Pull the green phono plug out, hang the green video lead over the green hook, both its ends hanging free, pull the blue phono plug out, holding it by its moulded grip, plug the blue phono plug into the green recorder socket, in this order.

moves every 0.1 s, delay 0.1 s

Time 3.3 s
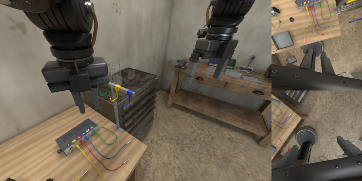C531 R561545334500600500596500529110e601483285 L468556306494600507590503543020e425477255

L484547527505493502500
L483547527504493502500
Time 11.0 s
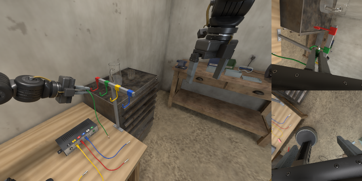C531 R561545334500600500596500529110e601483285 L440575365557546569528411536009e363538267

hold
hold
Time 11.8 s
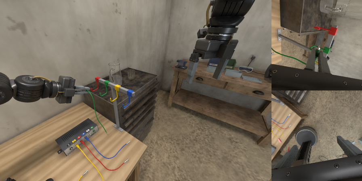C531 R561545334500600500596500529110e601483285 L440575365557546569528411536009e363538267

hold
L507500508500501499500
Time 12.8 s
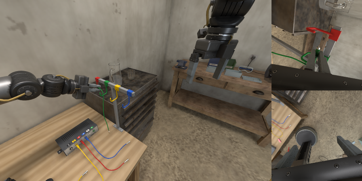C531 R561545334500600500596500529110e601483285 L449582380560542568520410538009e373545281

L498529506498495488500
L500528505498495487500
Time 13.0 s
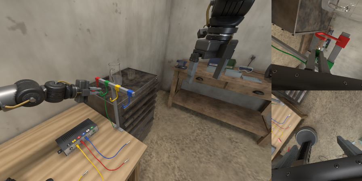C531 R561545334500600500596500529110e602483285 L449589382562537569509409541009e372552281

L503528505498495486500
L504527506497495485500
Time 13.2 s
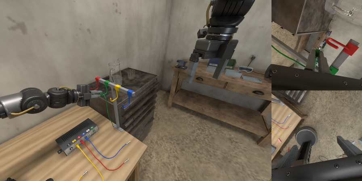C531 R561545334500600500596500529110e601483285 L450593382563533570501409542009e372559282

L503529507495494485500
L502530507494494484500
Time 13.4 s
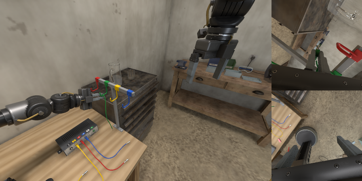C531 R561545334500600500596500529110e601483286 L451597384564528572490411544009e372566282

L502533507493494484500
L502534506492494485500e507529502
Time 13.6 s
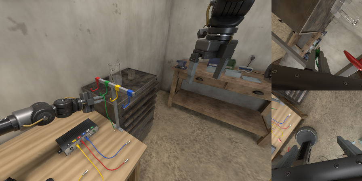C531 R561545334500600500596500529110e601483286 L451604385564524573478415547009e373573282

L503532504491495486500e507526501
L503532501490495487500
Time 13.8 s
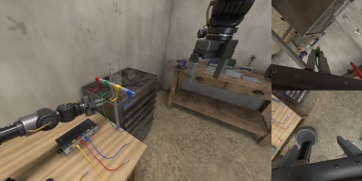C531 R561545334500600500596500529110e601483285 L452609385564522574468420551009e375578282

L502532500489495487500
L501530501490495488500
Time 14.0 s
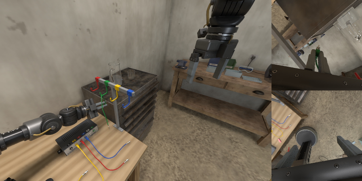C531 R561545334500600500596500529110e601483285 L452615385563522574459428556009e376583282

L501526501492496490500
L501516501495498494500
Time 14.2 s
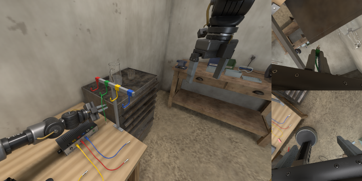C531 R561545334500600500596500529110e601483285 L453620385563521575453434558009e377587282

hold
hold
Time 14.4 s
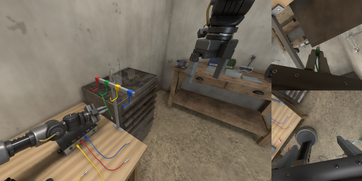C531 R561545334500600500596500529110e601482285 L453622385563521575451436559009e378589281

hold
hold
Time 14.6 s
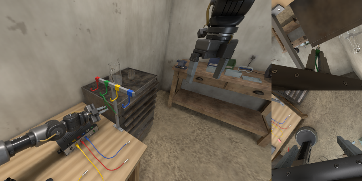C531 R561545334500600500596500529110e601483285 L453622385563521575451436559009e378589282

hold
hold
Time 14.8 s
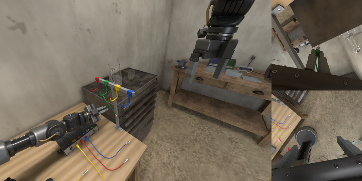C531 R561545334500600500596500529110e601483285 L453622385563521575451436560009e378589282

hold
hold
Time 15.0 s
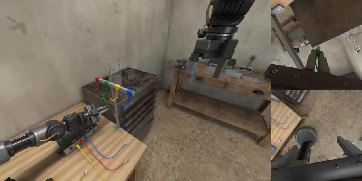C531 R561545334500600500596500529110e601483285 L453622385563521575451436560009e378589282

hold
hold
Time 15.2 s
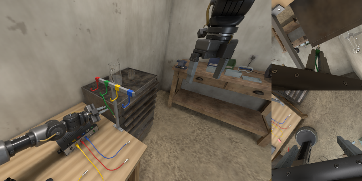C531 R561545334500600500596500529110e601483285 L453622385563521575451436560009e378589282

hold
hold
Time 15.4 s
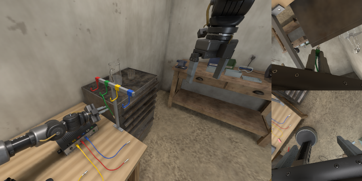C531 R561545334500600500596500529110e601483285 L453622385563521575451436560009e378589282

L500501500500500500520
hold
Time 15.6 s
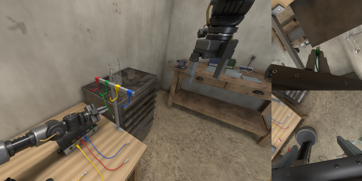C531 R561545334500600500596500529110e601483285 L453622385563521575451436559009e378589282

hold
hold
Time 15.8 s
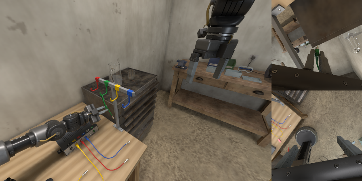C531 R561545334500600500596500529110e601482285 L453622385563521575451436560028e378589281

hold
hold
